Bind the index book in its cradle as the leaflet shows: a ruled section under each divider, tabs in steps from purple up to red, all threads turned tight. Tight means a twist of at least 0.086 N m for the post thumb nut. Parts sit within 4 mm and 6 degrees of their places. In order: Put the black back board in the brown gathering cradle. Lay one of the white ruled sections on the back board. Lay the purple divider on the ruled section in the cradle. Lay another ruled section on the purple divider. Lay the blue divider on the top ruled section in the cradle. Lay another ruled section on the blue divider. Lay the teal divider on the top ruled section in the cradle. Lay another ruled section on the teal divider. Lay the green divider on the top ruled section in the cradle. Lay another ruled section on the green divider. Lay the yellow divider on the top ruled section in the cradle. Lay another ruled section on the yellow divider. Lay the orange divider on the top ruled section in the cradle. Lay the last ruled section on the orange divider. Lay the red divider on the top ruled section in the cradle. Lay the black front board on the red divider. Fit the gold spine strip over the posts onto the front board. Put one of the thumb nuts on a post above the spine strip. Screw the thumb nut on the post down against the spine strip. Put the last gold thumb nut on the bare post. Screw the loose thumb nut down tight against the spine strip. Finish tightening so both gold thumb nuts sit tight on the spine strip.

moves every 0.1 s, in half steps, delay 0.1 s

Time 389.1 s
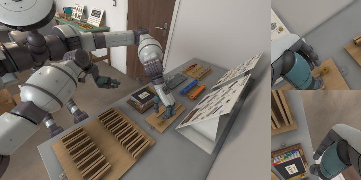C538 R478607404593532520463583541004t521541653i524576654m509554593e399592286 L541629367499600499427500568030t521468654i534417654m509417655e514567501

L504520475503476498500
L505512482502484499500
hold
L499500498
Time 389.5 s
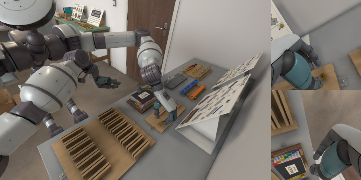C538 R478608404593532520462583541004t521541653i524576654m509554593e399592286 L542632363499600500418499558030t521468654i534417654m509417655e516568494

hold
hold
L500508500
L498514501
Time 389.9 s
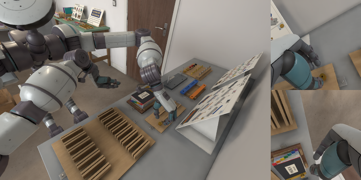C538 R478608404593532520462583541004t521541653i524576654m509554593e399592286 L542632363500600500419500558030t521468654i534417654m509417655e516568494

L498522501
L498528501
L498530501
L498526501
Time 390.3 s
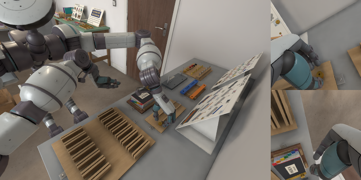C538 R478608404593532520462583541004t521541653i524576654m509554593e399592286 L541637363500600500419500558030t521468654i534417654m509417655e516570494

L500516500
L500510500
L500506500
hold
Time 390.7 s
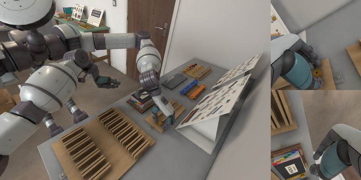C538 R478607404593532520462583541004t521541653i524576654m509554593e399592286 L541640363500600500419500558030t521467654i534417654m509417655e517571494

Lt500497500i500501500m500502500
Lt500494500i500505500m500505500
Lm500505500
Lt500493499i500505500m500505500
Lt501493499i500505500m500505500
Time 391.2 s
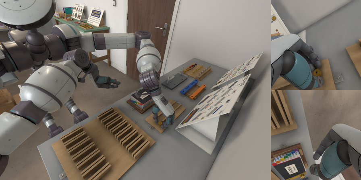C538 R478607404593532520462583541004t521541653i524576654m509554593e399592286 L541640363499600500419499558023t521465654i534421655m509422655e517571494

Lt501493499i500505500m500505500
Li500505500m500505500
Lt500495500i500505500m500506500
Lt500495500i500505500m500506500
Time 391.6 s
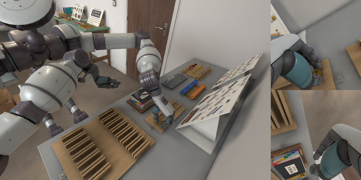C538 R478608404593532520462583541004t521541653i524576654m509554593e399592286 L541640363500600500419499558013t521460653i534427655m509428655e517571494

Lt500498500i500501500m500501500
Lt501494498i499502499m500502498
Lt501489496i499503498m499503497
Lt501487496i499505498m499505497
